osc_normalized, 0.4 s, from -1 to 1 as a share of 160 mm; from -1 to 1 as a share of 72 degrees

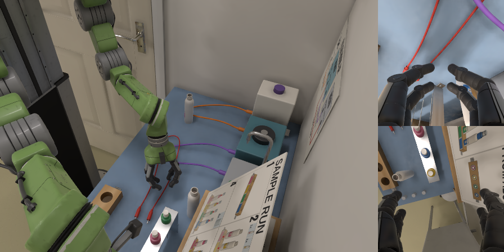R 539 -417 276, 5 3 -100, 97 -22 4, 126, tips 18 -74 147, 18 74 147, -18 74 147, -18 -74 147. L 443 -55 76, 20 -21 -96, 76 64 2, 21, tips 18 19 146, 18 -19 147, -18 -19 146, -18 19 146. Base. Camera 710 -512 867, -27 65 -71, 91 41 3

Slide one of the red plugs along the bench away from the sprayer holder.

[0.000, 0.000, 0.000, 0.000, 0.000, 0.000, -1.00, 0.000, 0.000, 0.000, 0.000, 0.000, 0.000, 0.000, 0.000, 0.000, 0.000, 0.000, 0.000, -0.143, -0.383, -0.033, 0.097, 0.066, -0.192, 0.67, 0.000, 0.000, 0.000, 0.000, 0.000, 0.000, 0.000, 0.000, 0.000, 0.000, 0.000, 0.000, 0.000, 0.000, 0.000]
